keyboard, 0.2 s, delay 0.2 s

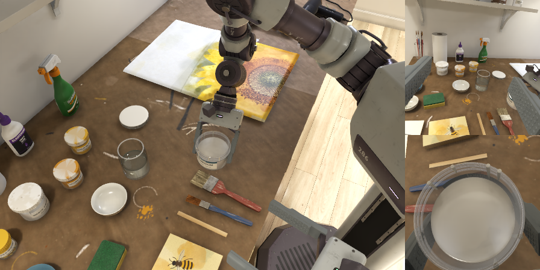R 23 727 527, -22 76 -61, -94 1 35, 90. L 80 465 191, -77 7 63, 63 14 76, 104. Camera 832, 0 77 63, 100 1 0

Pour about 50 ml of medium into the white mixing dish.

R> a29 r6 s22 e7 x4
